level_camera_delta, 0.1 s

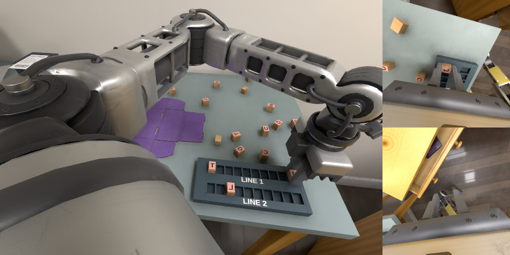R 403 269 -246, 0 100 0, -12 0 -99, 34. L 227 348 197, 0 100 0, -13 0 -99, 21. Base. Head 54 46. Camera 382, 0 72 70, 100 0 0

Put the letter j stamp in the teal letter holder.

R500500500 L500500500500500500513 B500500500
